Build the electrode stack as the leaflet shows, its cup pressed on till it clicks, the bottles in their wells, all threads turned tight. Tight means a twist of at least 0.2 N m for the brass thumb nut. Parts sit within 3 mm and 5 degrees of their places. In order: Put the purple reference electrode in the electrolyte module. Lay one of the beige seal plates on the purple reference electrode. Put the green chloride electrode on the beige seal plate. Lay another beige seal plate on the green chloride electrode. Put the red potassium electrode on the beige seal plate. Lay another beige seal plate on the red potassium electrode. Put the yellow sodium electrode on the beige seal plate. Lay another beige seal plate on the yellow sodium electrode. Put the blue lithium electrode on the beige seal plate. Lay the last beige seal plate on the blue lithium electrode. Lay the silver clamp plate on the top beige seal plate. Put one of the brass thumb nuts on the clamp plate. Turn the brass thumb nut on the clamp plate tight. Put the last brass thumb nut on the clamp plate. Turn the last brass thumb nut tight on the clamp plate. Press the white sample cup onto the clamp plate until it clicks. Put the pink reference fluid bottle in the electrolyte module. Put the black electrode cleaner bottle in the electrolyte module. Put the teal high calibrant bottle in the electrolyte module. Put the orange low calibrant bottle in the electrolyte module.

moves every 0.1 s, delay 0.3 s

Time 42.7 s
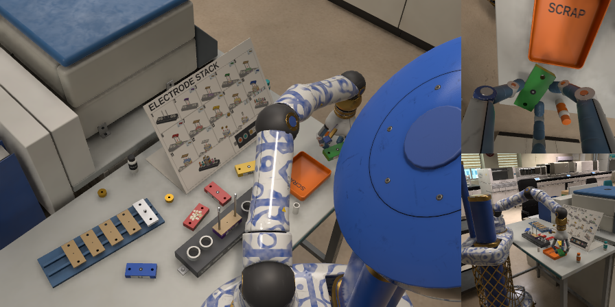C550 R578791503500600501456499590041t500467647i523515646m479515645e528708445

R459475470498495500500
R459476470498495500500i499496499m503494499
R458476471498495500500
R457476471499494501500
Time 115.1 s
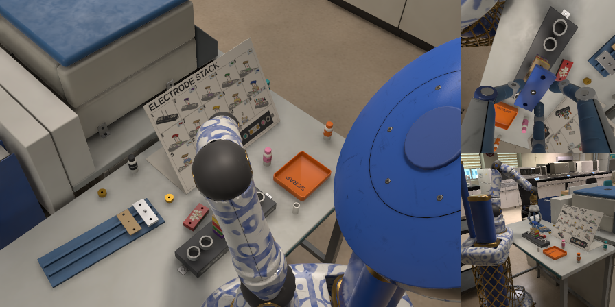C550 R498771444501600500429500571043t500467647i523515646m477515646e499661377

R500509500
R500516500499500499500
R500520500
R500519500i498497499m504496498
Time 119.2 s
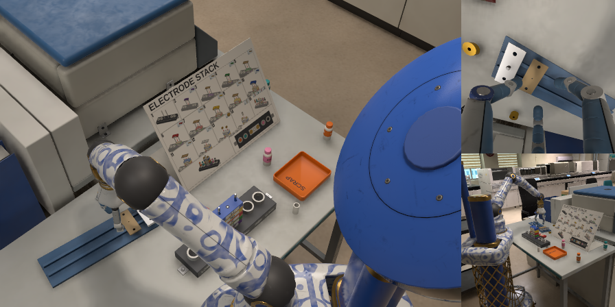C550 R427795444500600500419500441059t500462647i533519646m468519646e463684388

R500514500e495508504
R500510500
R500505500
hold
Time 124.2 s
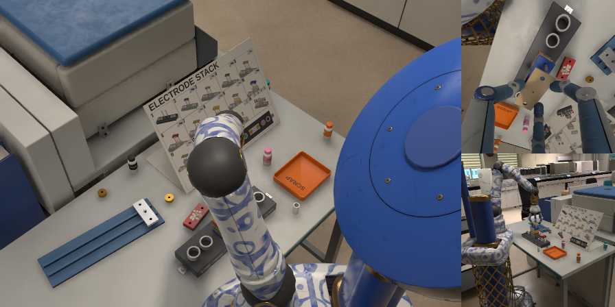C550 R500772446500600500429500571045t500467647i525516646m475515646e497662380

R496501496501500499500
R497502497
R498502498
R499502500i499495499m501497499
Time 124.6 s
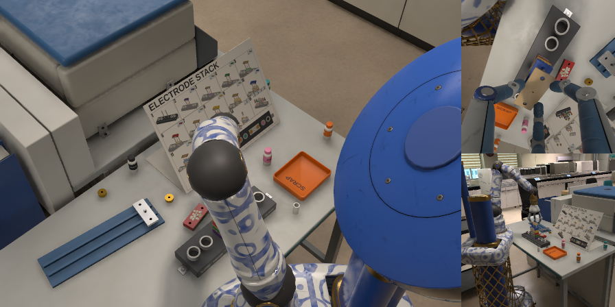C550 R498772444501600500429501570045t500467647i525516646m475515646e497662378

R500502500
R500502500
hold
R500501500
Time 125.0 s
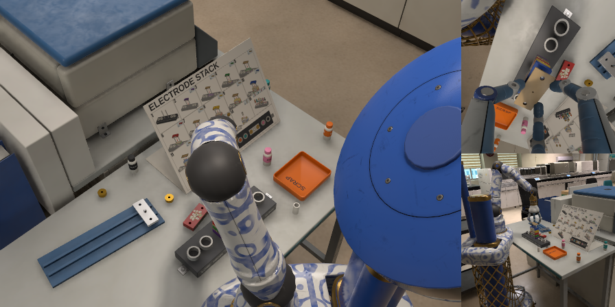C550 R497773443502600501429501570045t500467647i525515646m475515646e496662377

hold
hold
hold
R500502502493500500500
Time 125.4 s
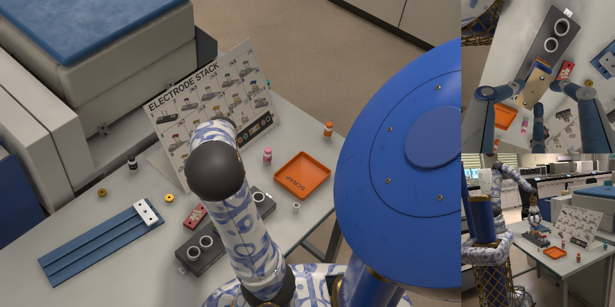C550 R497773443502600501429501570045t500467647i525515646m475515646e496662378

R500505503487500500500
R500510503490500500500
R500513500i497498499m502498499
R500511498506499500500
R500508497512500500500t500504499
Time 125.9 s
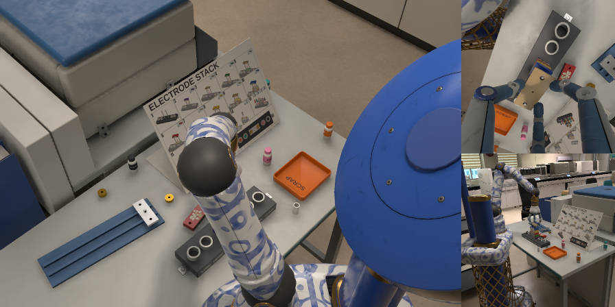C550 R497774444502600492429507570045t500467647i525515646m476515646e491664383

R500504497510500501500t500501500i500499500m500499500
Rt500499500i501499500m499500500
Rt500498500i502500500m498500500
Rt500498500i503500500m498501500
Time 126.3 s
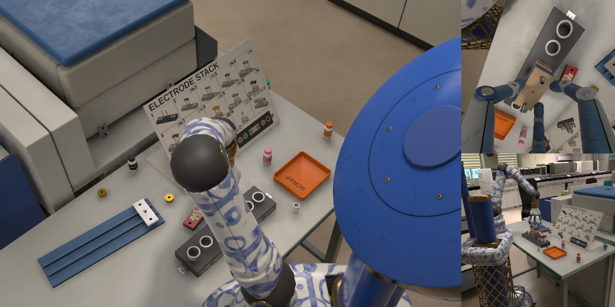C550 R497779443502600497428504570044t500467647i525516646m476515645e491665383

Rt500498500i503501500m497501500
Rt500497500i504501500m497502500
Rt500498500
Ri503501500m497501500
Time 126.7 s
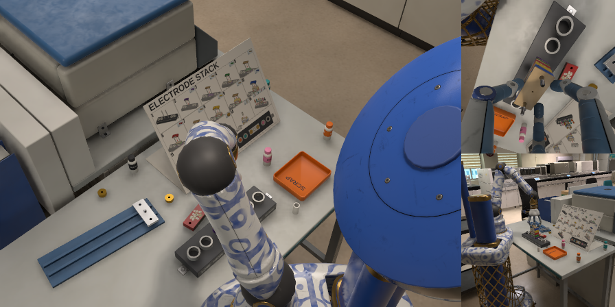C550 R497779443501600500428501570048t500465647i526516646m475516645e493664382

Rm497501501
Rt500501500m497501501
hold
Ri501501500
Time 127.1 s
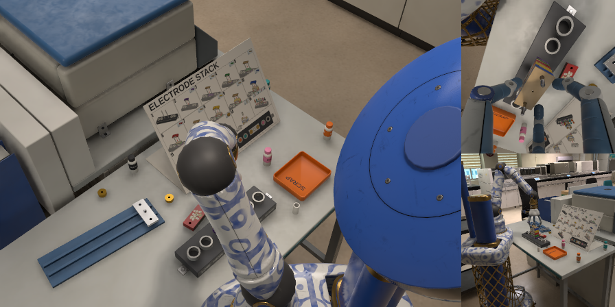C550 R497779443501600500428501570056t500462647i531518646m470518646e492664382

Rm499500500
hold
R500497500t500499499i501501500m498500500
R500486500e506497491
R498475501500499499500
R487468503500492499500
R474468506500484500500
R460478508499475500500
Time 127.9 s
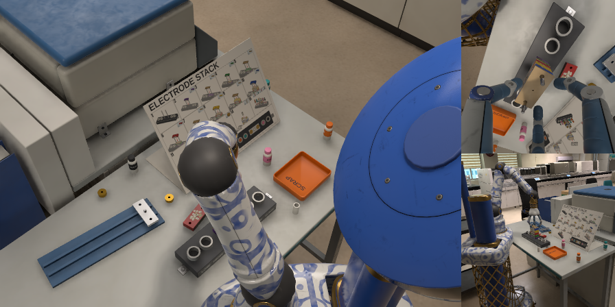C550 R497777443501600500428501570059t500462646i532519646m467519646e494663380

R451492510499469500500
R447506511499466501500
R448515510499466501500
R451521510500466501500e465518515
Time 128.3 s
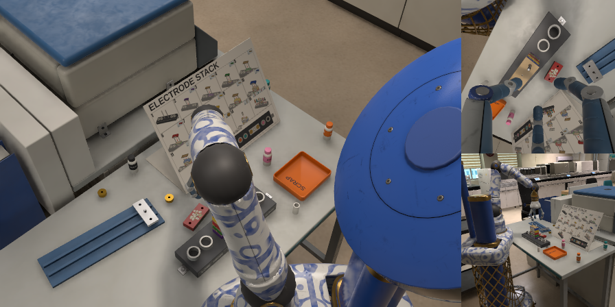C550 R488765445502600501415501553060t500462646i533519646m467519646e498661376

R452526509500465501500
R453529509500465502500
R455531509500466502500
R458534508500466502500
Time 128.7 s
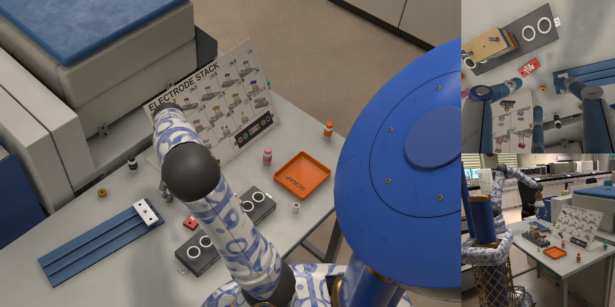C550 R466770449502600500400502507060t500462646i533519646m467519646e484667381

R462536507500468502500
R473531505500478502500
R484524503500489501500
R493513501
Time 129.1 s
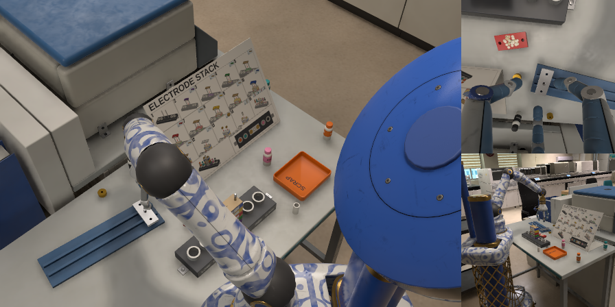C550 R447783453501600500409501459060t500462646i533519646m467519646e472677389

hold
R500500500501500501500
hold
hold
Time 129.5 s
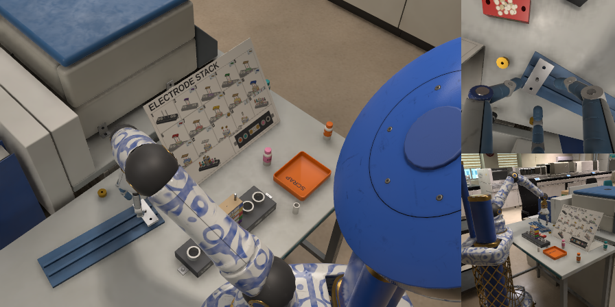C550 R439793454501600499419500441060t500462646i533519646m467519646e467683395

R498513497e493507500
R497525495e488512503
R497529496e489513505
R500524498e492511507
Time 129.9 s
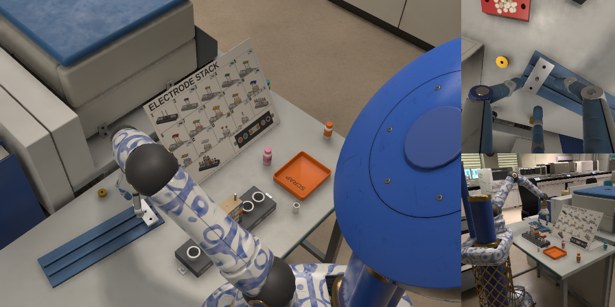C550 R439793454500600500419500441060t500462646i533519646m467519646e467683394

R500517499e495509505
R500511500
R500506500
hold
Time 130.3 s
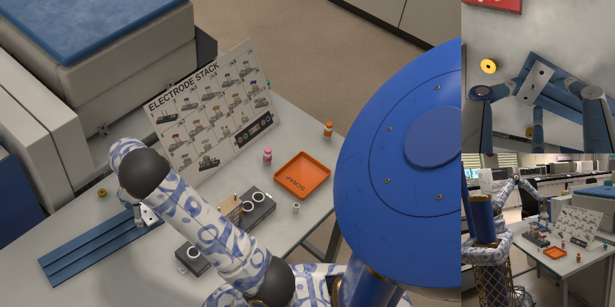C550 R438804453500600500419500441060t500462646i533519646m467519646e462688396

hold
Rt500502500i498499500m502499500
Rt500504500i496498500m504498500
Rt500504500m504498500
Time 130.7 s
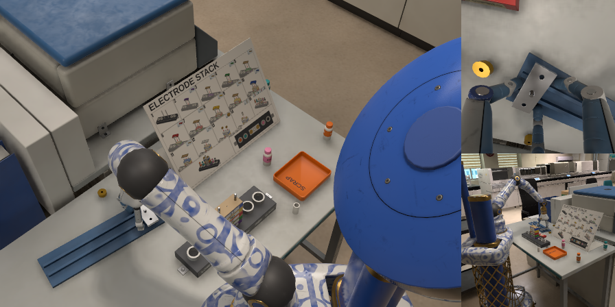C550 R438807452500600500419500441060t500462646i533519646m467519646e462690397

Rt500504500i497498500m504498500
Rt500504500i497498500m504498500
Rt500499500i497498500m504498500
Rt500499500i497498500m499500500
Ri497497500m499500500
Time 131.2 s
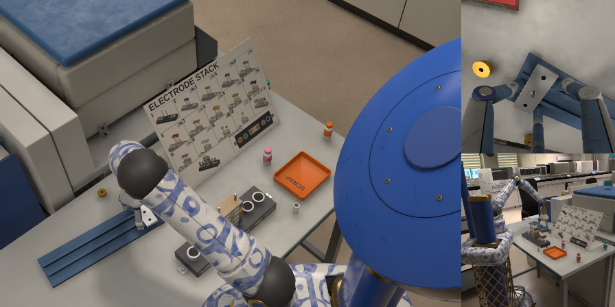C550 R438807453500600500419500441051t500466646i529517646m471517647e462690397

Rt500501500i499499500m502499500
Rt500505499i495497498m507496498
Rt500508498i492495497m510494497
Rt500507498m508495497
Ri492495497m508495497
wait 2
R500497500
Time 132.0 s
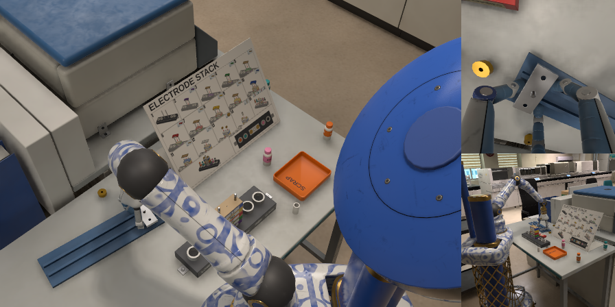C550 R438807452500600500419500441046t500467646i526515646m474515646e462690397

R501493500
R504484500
R509474499500503500500t500507499i495495499m504495499
R521465498500514500500t500507498i498496499
R532461497500525500500
R540461496499531500500
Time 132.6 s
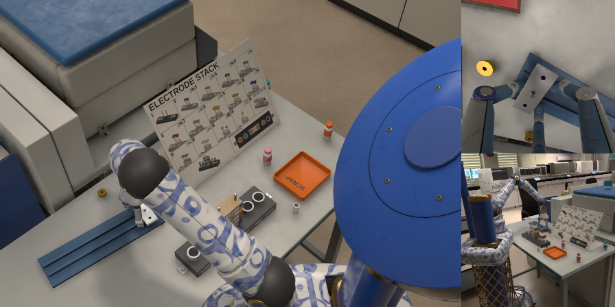C550 R439804453500600500419500441042t500467646i522515645m478515645e463688396

R543462496499532499500i499495499m502494498e523476481
R544464496499532499500e523478481
R544465495500531499500e526480482
R545466495500531499500i499495499m501494499e529481483
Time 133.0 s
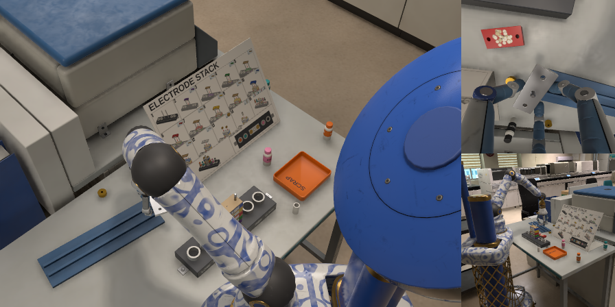C550 R451789452499600500405499468041t500467646i522515645m478515646e472677390

R547467495499532499500e529483484
R548471495499532499500
R551477495499532499500
R552490495499532499500i500495499m500495499
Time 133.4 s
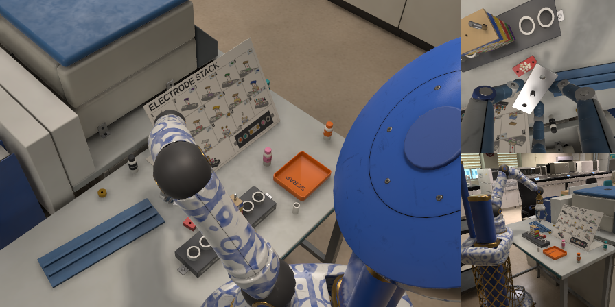C550 R469774450499600501401499512041t500466646i522514645m478514645e484668382

R551502495499530499500
R537512496500520498500
R521517498500510498500
R508512499500504499500
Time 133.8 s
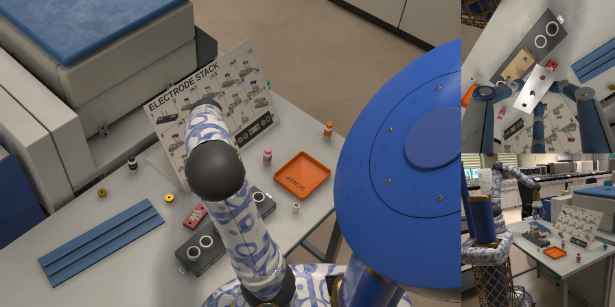C550 R490765448499600500417499555042t500466646i522514645m478514645e497662378

R503505500
R501500500
hold
hold
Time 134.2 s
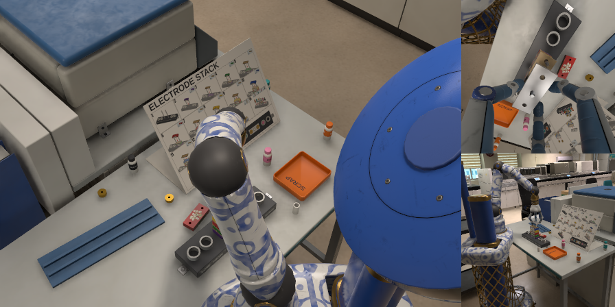C550 R501770447500600500429500571042t500466646i523514645m477514645e497662380

hold
R499500499
R497500498
R496500497499500500500
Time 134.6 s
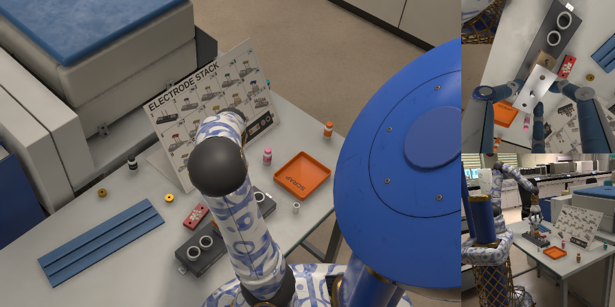C550 R501771447500600500429500571042t500466646i523514645m477514645e497662380

R497500497
R497500497e496501498
R496500497
R496501496499500500500
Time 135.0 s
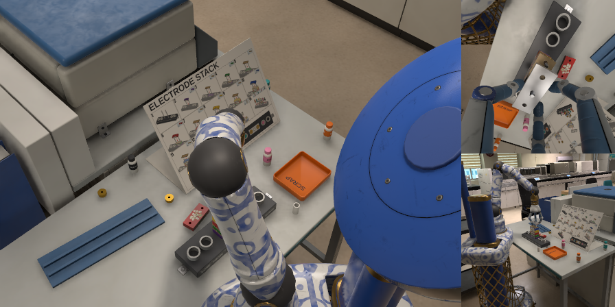C550 R500771446500600500429500571042t500466646i523514645m477514645e497662379

R497501496
R497501497
R497502498
R498503498
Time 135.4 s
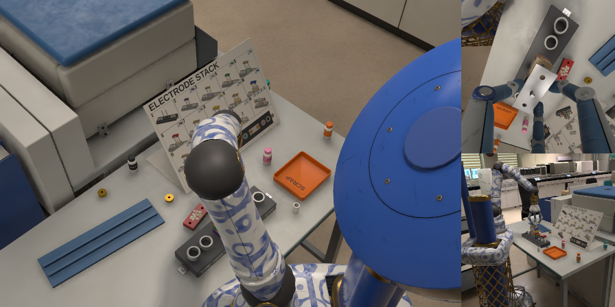C550 R498771445500600499429501571042t500466646i523514645m477514645e496662379

R500503499
R500503500
R500503500
hold
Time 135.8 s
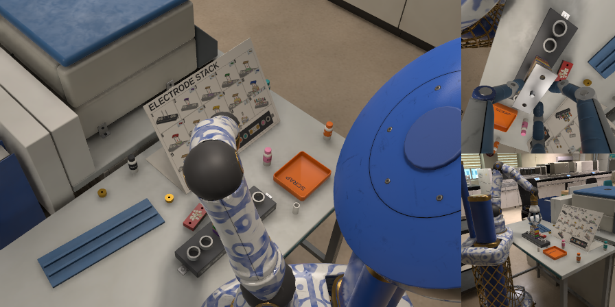C550 R497772444500600498429501571042t500466646i523514645m477514645e495662378

hold
hold
R500502502496500500500
R500504502493500501500
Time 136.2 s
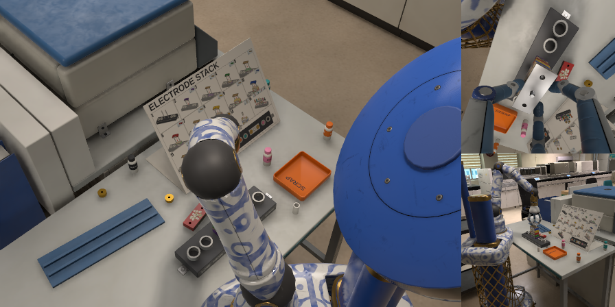C550 R497773444500600498429501571042t500466646i523514645m477514645e495663379

R500508502
R500509500
R500508498503500500500
R500507498506500500500t500506498i500497500m500496500
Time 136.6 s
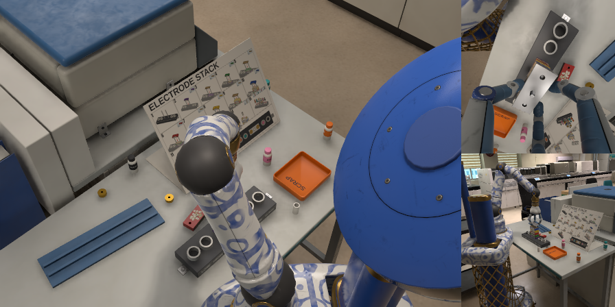C550 R497774444499600492429505570042t500466646i523514645m477514645e492664382

R500504498t500502500i500499500m500499500
Rt500499500i501500500m500501500
Ri502500500m499500500
Rt500498500i503501500m498500500
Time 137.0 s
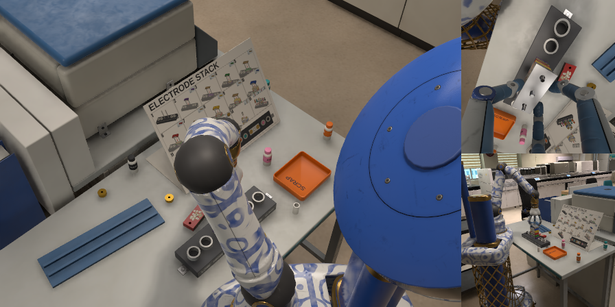C550 R498778444499600497429502570042t500466646i523514645m477514646e491664383

Rt500498500i503501500m497501500
Rt500497500i503501500m497501500
Rt500499500m497501500
Rt500501500m499500500
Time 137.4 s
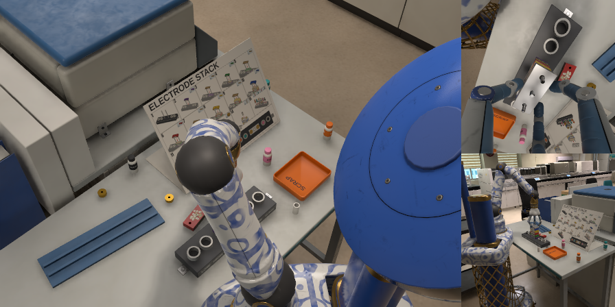C550 R497778444499600497429501570046t500464647i524515645m476515646e492664382

Ri503502500m496502500
Ri504502501m496502500
Ri504502501m496502501
Ri503501501
hold
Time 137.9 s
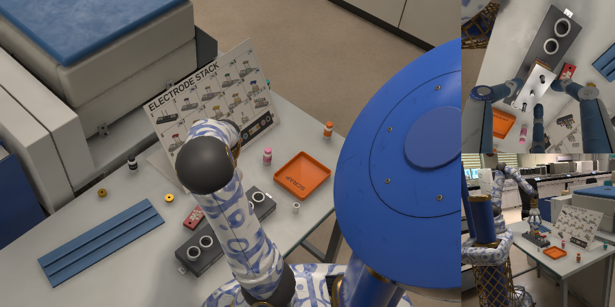C550 R497778444499600497429501570052t500463647i528517645m472517646e492664382

Rm499500500
R500497500t500503500i498499500m503498500
R500487501t500505500i496497500m505497500
R497476502t500505500
R485472509501499500500t500505500i496498500m505497500
R470474517501498500500t500505500i496498500m504497500
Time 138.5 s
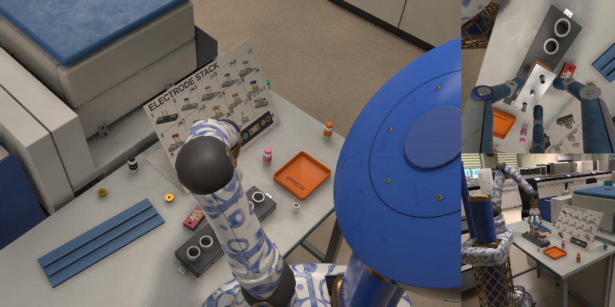C550 R497778444499600497429501571056t500464647i531518646m469518647e492664382

R458482522500498499500t500501500i498499500m502499500
R453489524500497500500t500505499i494496499m506496498e464516510
R451496524500497500500t500501500i499500500m501499500
R451502523501497501500t500504499i496498499m505497499
